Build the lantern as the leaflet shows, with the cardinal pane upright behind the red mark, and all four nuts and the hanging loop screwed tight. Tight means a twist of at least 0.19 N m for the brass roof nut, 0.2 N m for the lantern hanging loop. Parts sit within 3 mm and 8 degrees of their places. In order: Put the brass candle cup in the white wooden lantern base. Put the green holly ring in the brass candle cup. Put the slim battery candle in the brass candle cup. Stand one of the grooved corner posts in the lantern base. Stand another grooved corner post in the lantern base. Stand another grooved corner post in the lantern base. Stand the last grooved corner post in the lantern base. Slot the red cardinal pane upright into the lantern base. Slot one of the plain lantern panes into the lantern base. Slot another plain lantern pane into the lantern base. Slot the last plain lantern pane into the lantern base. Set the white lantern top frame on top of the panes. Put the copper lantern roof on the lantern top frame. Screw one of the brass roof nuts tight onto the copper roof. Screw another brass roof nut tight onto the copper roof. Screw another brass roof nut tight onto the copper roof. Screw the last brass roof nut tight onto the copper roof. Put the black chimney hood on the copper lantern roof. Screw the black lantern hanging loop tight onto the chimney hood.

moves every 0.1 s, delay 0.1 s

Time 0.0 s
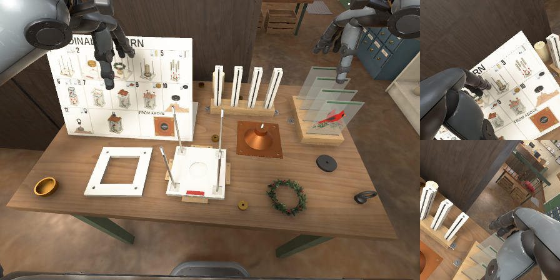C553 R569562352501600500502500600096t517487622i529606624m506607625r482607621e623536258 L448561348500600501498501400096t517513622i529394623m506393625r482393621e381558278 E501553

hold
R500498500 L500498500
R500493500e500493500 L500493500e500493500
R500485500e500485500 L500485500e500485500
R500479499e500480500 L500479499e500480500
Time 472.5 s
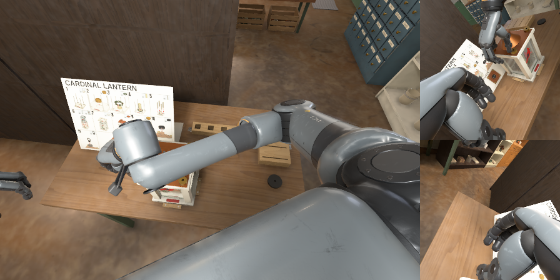C558 R440626308500600501408500540036t517521623i526573624m506573625r487540567e549591321 L390607278499600500439499421044t517484623i526423625m506423625r487460566e386529181 E477557

R522473511500498500500t500484500i502516500m500516500
R538474518500497500500
R549480523499496500500t500493500
R554485526499495499500
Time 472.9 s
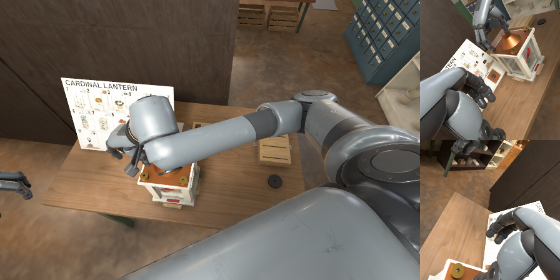C558 R454615314500600501407500536066t517506624i527588624m506588625r487540567e564584323 L390607278499600500439500421044t517484623i526423625m506423625r487460566e386529181 E477557

R555488526500495499500
R552489524500496499500e558474482
R542491519499496499500e537516467
R531493515499497500500e511556455
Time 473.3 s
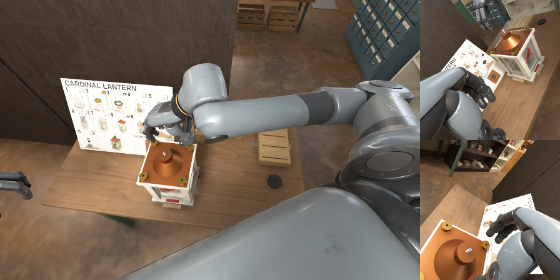C558 R477610325500600500404500529068t517504624i527589624m506589625r487540567e586580314 L390607279499600500439499421044t517484623i526423625m506423625r487460566e386529181 E477557

R528495514500498500500e495564453
R528495514500498499500e489551459
R536498516500497499500e481550452
R549503518500497499500e482544447
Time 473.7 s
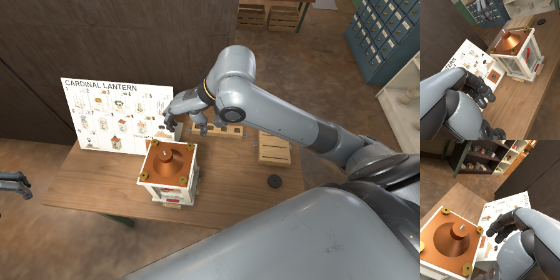C558 R489608330500600500403500526068t517504624i527589624m506589625r487540567e583604294 L390607278499600500439500421044t517484623i526423625m506423625r487460566e386529181 E477557

R556515512500497499500e487534443
R554527504500496499500e498521444
R549537497500496499500e511508446
R545543493500497499500e518499448
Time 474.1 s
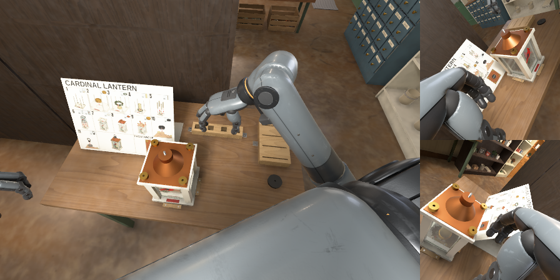C558 R512618332500600500402500520068t517504624i527589624m506589625r487540567e582614269 L390607278499600500439499421044t517484623i526423625m506423625r487460566e386529181 E477557

R542546491500497499500e517494450
R541546490500497499500e514491455
R541546490500497499500e511490460
R541545490500497499500e508490466
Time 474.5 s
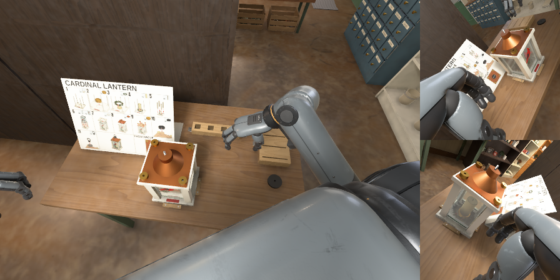C558 R532640327500600500401500515068t517504624i527589624m506589625r487540567e588611249 L390607279499600500439499421044t517484623i526423625m506423625r487460566e386529181 E477557

R541545490500497500500
R541545491500497500500
R541545491500497500500
R541545490500497499500
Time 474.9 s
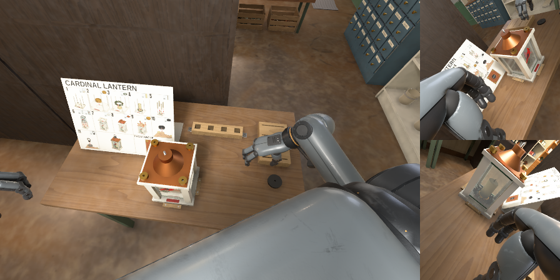C558 R548657324500600500401500510068t517504624i527589624m506589625r487540567e591606239 L390607279499600500439499421044t517484623i526423625m506423625r487460566e386529181 E477557

R539543490500497499500
R535540491
R526533494500499500500e498501499
R517524496500499500500e497503502
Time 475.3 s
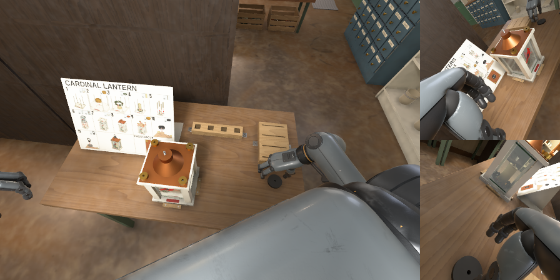C558 R563674320500600500400500507068t517504624i527589624m506589625r487540567e592605237 L390607279499600500439499421044t517484623i526423625m506423625r487460566e386529181 E477557

R508514498
hold
hold
hold
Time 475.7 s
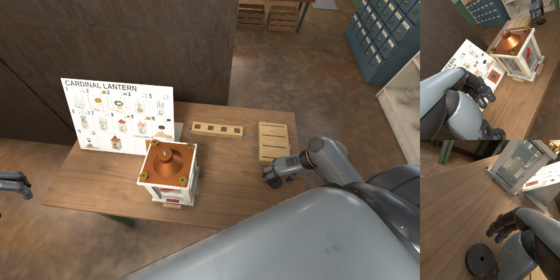C558 R565678319500600500400500507068t517504624i527589624m506589625r487540567e592605237 L390607278499600500439499421044t517484623i526423625m506423625r487460566e386529181 E477557

hold
R499506501500499500500
R499512501
R499514501
R499512501
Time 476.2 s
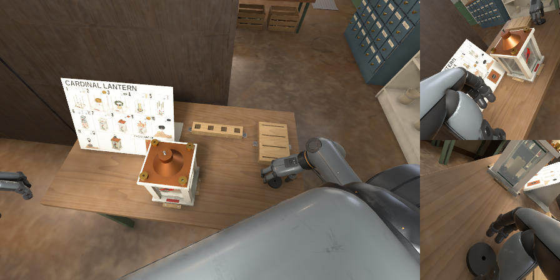C558 R565681319500600500400500506068t517504624i527589624m506589625r487540567e591606238 L390607278499600500439499421044t517484623i526423625m506423625r487460566e386529181 E477557

R499506500
hold
hold
R501503500500500500500
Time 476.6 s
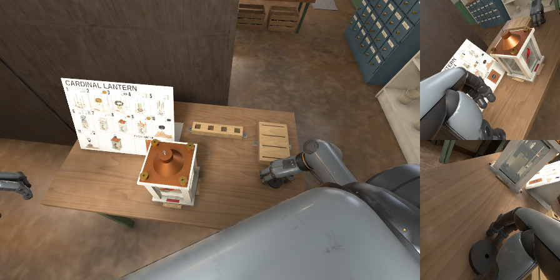C558 R565683320500600500400500506069t517504623i527589624m506589624r487540567e591607239 L390607279499600500439500421044t517484623i526423625m506423625r487460566e386529181 E477557

Rt500504500i500496500m500497500
R501502500t500507500i499493500m500495500
hold
R501501500i499494500m500495500
Rt500506500i499495500m500495500
R500501500500500500500t500506500i499495500m500495500
